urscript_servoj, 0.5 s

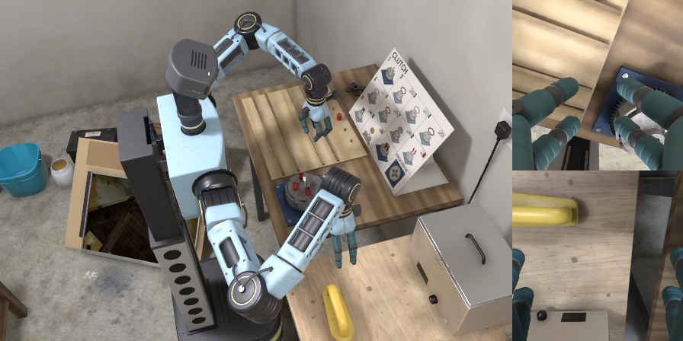R joints -6 93 33 123 -72 110 127, 340 -360 252, 0 0 -100, 0 100 0, 112, tips 19 -66 131, 19 66 131, -19 66 131, -19 -66 131. L joints 111 35 -102 107 -73 85 0, 430 92 175, 0 -1 -100, 35 -94 0, 30, tips 18 23 131, 19 -23 131, -19 -23 131, -19 23 131. Torso joints 702. Base. Camera 70 -996 1335, 9 64 -76, 97 -23 -8
servoj([-0.0999, 1.6234, 0.5721, 2.1453, -1.2537, 1.9271, 2.2233]) # right
rq_move(0) # right
set_thumb([0.019, -0.066, 0.131]) # right
set_index([0.019, 0.066, 0.131]) # right
set_middle([-0.019, 0.066, 0.131]) # right
set_ring([-0.019, -0.066, 0.131]) # right
servoj([1.9360, 0.6076, -1.7747, 1.8644, -1.2782, 1.4908, 0.0017]) # left
rq_move(188) # left
set_thumb([0.018, 0.023, 0.131]) # left
set_index([0.019, -0.023, 0.131]) # left
set_middle([-0.019, -0.023, 0.131]) # left
set_ring([-0.019, 0.023, 0.131]) # left
set_torso([0.702])
set_base([0.000, 0.000, 0.0000])

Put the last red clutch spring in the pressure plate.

servoj([-0.1002, 1.6248, 0.5719, 2.1453, -1.2535, 1.9270, 2.2235]) # right
servoj([1.8361, 0.7120, -1.8245, 1.4578, -1.3643, 1.5153, -0.4863]) # left
set_thumb([0.018, 0.022, 0.131]) # left
set_middle([-0.019, -0.023, 0.132]) # left
set_base([0.000, 0.000, 0.0001])
